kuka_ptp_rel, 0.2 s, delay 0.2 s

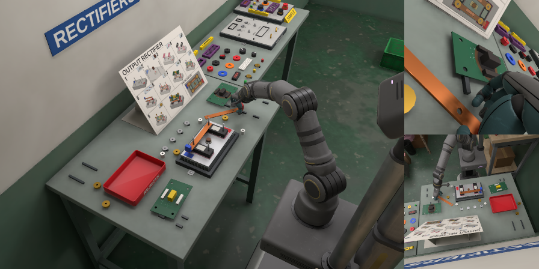R joints 29 35 -9 90 5 19 1, 514 -324 4, 0 0 -100, 76 -65 0, 19, tips 14 17 90, 14 61 92, 5 37 63. Torso joints 421. Base. Camera 65 777 1032, 35 -62 -71, -87 -49 0

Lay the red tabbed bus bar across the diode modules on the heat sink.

PTP_REL {A1 0.09, A2 0.24, A3 0.08, A4 0.00, A5 0.04, A6 -0.24, A7 -0.06}
GRIP(19.1)
